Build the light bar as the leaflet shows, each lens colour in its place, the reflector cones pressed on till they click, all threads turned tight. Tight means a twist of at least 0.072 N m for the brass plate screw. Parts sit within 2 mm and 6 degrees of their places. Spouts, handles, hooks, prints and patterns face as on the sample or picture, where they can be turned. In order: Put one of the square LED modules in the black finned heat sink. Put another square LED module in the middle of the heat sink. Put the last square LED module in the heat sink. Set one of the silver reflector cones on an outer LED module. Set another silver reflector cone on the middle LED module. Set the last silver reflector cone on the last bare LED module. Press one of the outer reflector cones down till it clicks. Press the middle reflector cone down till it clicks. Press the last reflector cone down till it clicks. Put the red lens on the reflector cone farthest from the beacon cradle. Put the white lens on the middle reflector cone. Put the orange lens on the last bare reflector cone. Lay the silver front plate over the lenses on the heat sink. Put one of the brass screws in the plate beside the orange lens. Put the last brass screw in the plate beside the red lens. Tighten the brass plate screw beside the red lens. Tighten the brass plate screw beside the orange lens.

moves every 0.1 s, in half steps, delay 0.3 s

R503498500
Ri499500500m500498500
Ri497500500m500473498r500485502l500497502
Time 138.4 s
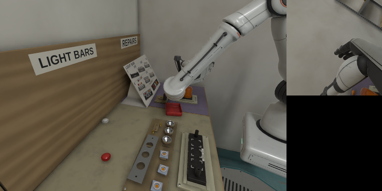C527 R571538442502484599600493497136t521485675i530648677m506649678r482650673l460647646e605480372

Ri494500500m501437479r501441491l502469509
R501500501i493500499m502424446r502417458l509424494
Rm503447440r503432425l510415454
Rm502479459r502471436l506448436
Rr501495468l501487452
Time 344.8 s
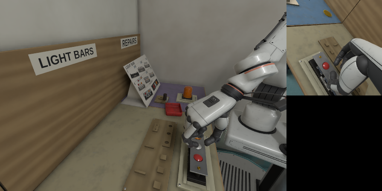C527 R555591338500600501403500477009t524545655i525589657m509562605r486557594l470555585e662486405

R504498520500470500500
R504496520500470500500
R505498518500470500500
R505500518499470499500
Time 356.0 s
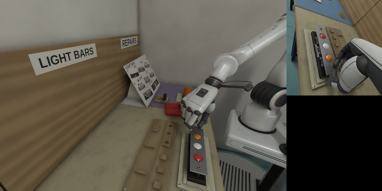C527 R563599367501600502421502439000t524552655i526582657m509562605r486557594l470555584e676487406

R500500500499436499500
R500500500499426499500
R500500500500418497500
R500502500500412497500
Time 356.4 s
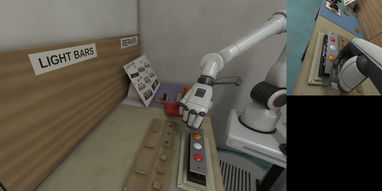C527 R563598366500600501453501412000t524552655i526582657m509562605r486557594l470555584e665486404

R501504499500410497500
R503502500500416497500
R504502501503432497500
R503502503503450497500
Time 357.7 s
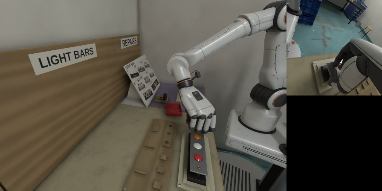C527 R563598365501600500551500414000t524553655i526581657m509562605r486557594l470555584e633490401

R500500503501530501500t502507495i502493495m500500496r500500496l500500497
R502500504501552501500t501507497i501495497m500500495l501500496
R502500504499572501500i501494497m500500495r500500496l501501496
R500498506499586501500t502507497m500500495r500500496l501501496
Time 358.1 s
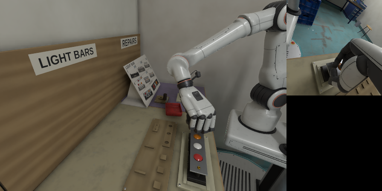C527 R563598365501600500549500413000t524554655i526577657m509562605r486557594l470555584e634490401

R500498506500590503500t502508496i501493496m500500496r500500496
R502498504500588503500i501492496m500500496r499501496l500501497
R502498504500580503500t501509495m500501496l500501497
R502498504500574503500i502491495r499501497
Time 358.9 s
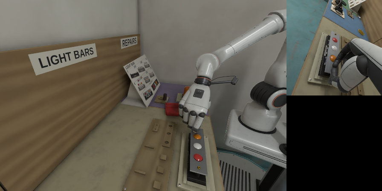C527 R563599366502600501443502418000t524555655i526578656m509563593r486558584l470558576e666486404

R503500503501536501500m500501498r499502498
R504498501501532501500
R504498501500530500500
R503500500500530500500
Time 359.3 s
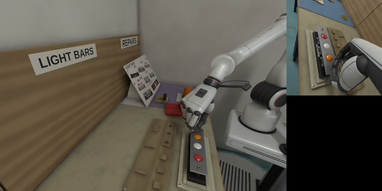C527 R563599367501600501417501444000t525555655i527578656m509564591r486560581l469559573e676488406

R501500501500530500500
R501498501500530500500
R501500501500530500500
R503500500500534500500
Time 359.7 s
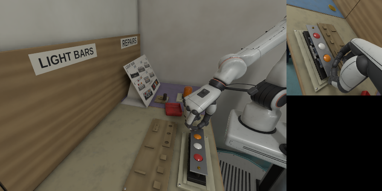C527 R563599367501600501406501465000t524555655i528578656m509564589r485561580l469559573e680488409

R504500501500538500500
R504500501501544499500
R503500503501550499500
R503500503500558500500
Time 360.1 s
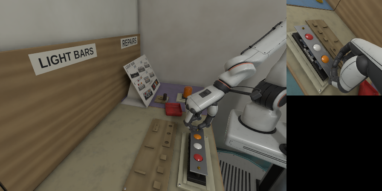C527 R563599368501600501401501489000t524555655i528578656m509564589r485561580l469559573e680489412

R504500501503574500500
R504500501501586499500
R503500500501590499500
R503500500501590499500
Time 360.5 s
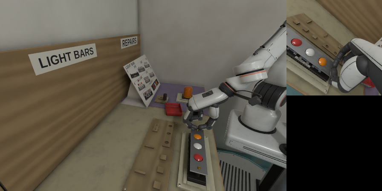C527 R563599368500600501403500526000t524555655i528578656m509564589r485561580l469559573e674488412

R504500498500590497500
R503500500500590497500
R503500500501590496500
R503500500501592496500t503512494r500500499l500500499
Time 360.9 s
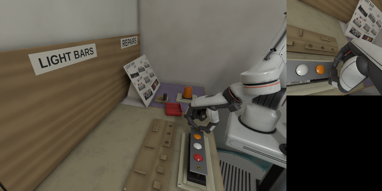C527 R564598367498600501446498584000t524555655i528577656m509564589r485561580l469559573e654486399

R503500500500592497500
R503500500499592499500
R503500500497590497500
R501502501497590497500
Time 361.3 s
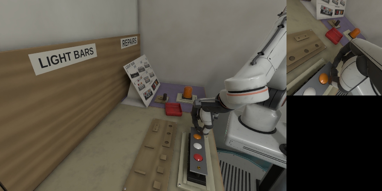C527 R565598367499600502503498600000t524555655i528577656m509564589r485561580l469559573e642489389

R500502500497590497500
R500502500497592497500
R501500501497590497500t504513493i500491495
R500500503497586500500
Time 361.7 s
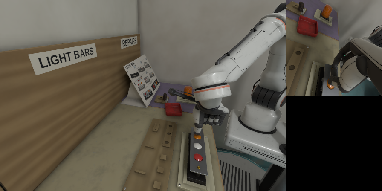C527 R565598366499600502565499576000t524554655i528577656m509564589r485561579l468559572e628494385

R501500501497572500500
R503500503496550499500
R503500503496526499500
hold
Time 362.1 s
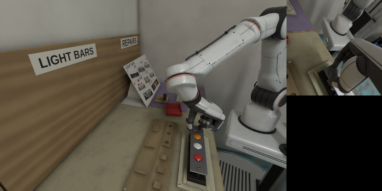C527 R564598365500600502598500520000t523554655i526576656m509564589r485561579l468559572e621496388

hold
R504500504497496500500t504512494i501493497
R504500504497490500500t502505498i501497499
R506500503497472500500t500499500i500501500
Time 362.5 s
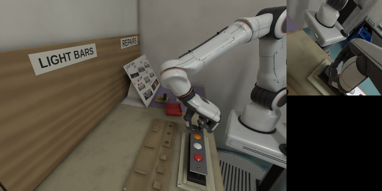C527 R564598365501600502600500497000t523554655i526577656m509564589r485561579l468559572e620496390

R507500504499452499500
R506500503499432499500t500498500i499502500
R504500501500418500500t500498500i499503500
R504500501500412500500
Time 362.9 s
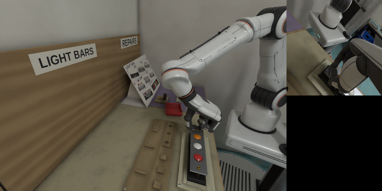C527 R564598365500600501600500507000t523554655i527577656m509564589r485561579l468559572e621496389

R504498501501410499500t500498500
R504498501501410499500t501500499i500501500m500498506r500500504l501498504
R503498503500412500500i500501500m500499508r500500505l501498505
R503498503500410500500i500501500m500499504r500499504l502496505
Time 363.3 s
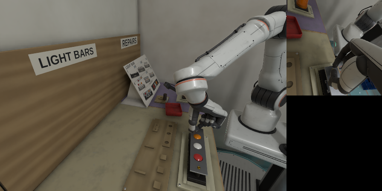C527 R565598366500600500574500567000t523551655i526580656m509564589r485561579l468559572e628494385

R502498504500410500500m500497506r500496506l501499506
R502500504500410500500m500498506r500499505l501499505
R502500504500410500500r500501505l501500505
R500498503500410500500m499500503r500500503
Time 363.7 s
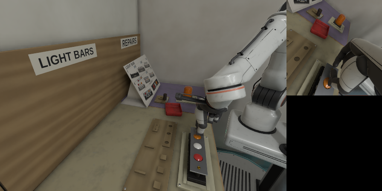C527 R565598367500600501525499597000t524551655i526581656m509563596r486560584l469556577e637491387

R501498501499410501500m499500503r500500503l500500502
R500498503499412501500m500501503r500499502
R500498503499412501500r500499502l500500501
R499498501499412501500m500501502
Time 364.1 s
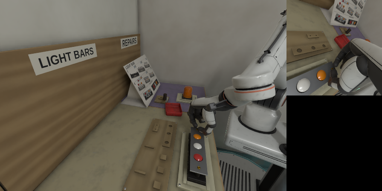C527 R564598368501600502451499587000t524551654i526581656m509560602r486558591l470555583e656486400

R499498501497412500500r500499501
R500498503496426502500
R500496503497440503500
R499496501497450503500m500501500
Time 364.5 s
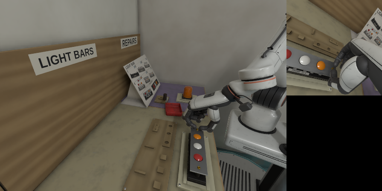C527 R563599368501600503407500538000t524551654i526582656m509561605r486557593l469555584e672487411

R499496501496458502500
R499496501497464500500
R497498503499468501500
R496498502499472501500
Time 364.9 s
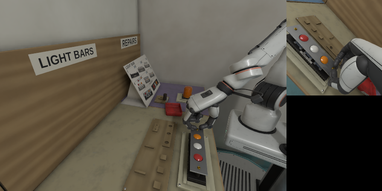C527 R564599368501600503400501497000t524551654i526582656m509561605r486557594l469555585e678488412

R499498501497472500500
R499498501497472500500
R499498501497472500500
R499498501499470499500
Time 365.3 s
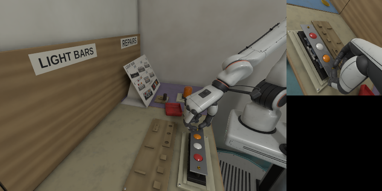C527 R563599367501600503405501469000t524551654i526582656m509562605r486557594l469555585e680488410

R499498501499466499500
R500500500497464500500
R500498500499460501500
R497498500500454500500
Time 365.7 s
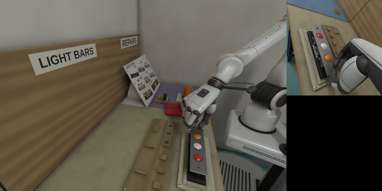C527 R563599367501600502415502448000t524551654i526582656m509562605r486557594l469555585e677488407

R497500500499444499500
R500500500499434499500
R500500500499428499500
R501500499500420497500
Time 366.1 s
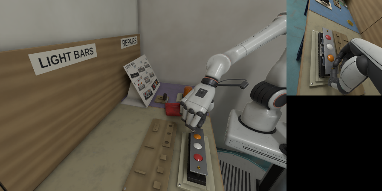C527 R563599366500600501432501427000t524551654i526582656m509562605r486557594l469555585e672487405

R500502500500412497500
R503502500500410497500
R503502500501414496500
R503502500501430496500
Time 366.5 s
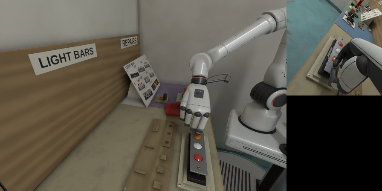C527 R563598365499600501480501402000t524551654i526582656m509562605r486557594l469555585e655486403

R503502503501448496500
R503502503501472496500
hold
hold
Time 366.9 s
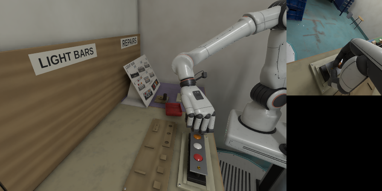C527 R563598365499600500540500408000t524551654i526582656m509562605r486557594l469555585e637489402

hold
hold
Rt500504500i500497500
Rt500505500i500495500
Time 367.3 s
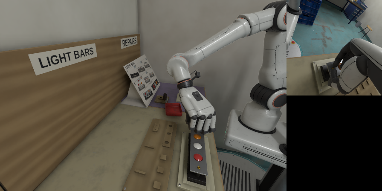C527 R563599365501600500551500414000t524551654i526582656m509562605r486557594l469555585e633490401

hold
Rt500504500i500495500
R501498501501506501500t500500499i500499499
R501498501501526501500t501504497i501495497m500500498r500501498l501501498
R502500504499550501500t502509495i502491494m500499495r500500496l501501496
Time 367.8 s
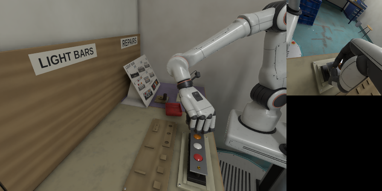C527 R563599365501600500550500414000t524555655i526578657m509562605r486557594l469555585e633490401

R500498506499572501500t502511494i502490494r500500496
R500498506500586503500m500500495r500500496l501501496
R503498506500590503500t502512494i502489494m500500495r500500496l501501496
R503498506500588503500r500501496
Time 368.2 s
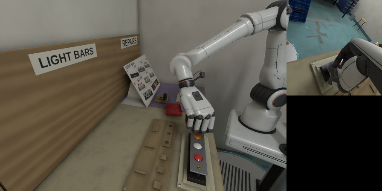C527 R563599365501600501526500404000t524555654i526578656m509561602r486557591l470556582e642488402

R503498506500580503500m500500496r500501496l500501497
R503498506499574504500m500500496r500501496l500501497
R502498504499564504500
R503498503500554503500m500501496r499501497l500501497
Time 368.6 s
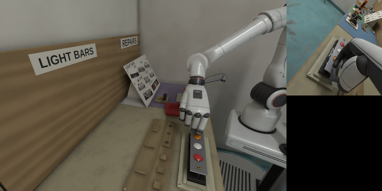C527 R563599366502600501470502405000t524555654i526578656m509561596r486557586l470557578e657486403

R503498503501548501500
R503498503501540501500m500502498r499502498l500501498
R503498503500536503500
R503498503500534503500
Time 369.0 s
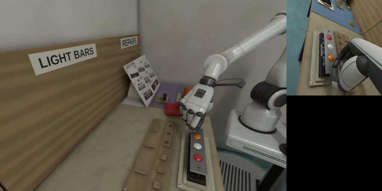C527 R563599366501600500428501431000t524555654i526578656m509562592r486558582l470558574e672487405

R503498503501532501500m500501499r500502499
R501498501500530500500
R503498500500528500500
R503498500500528500500
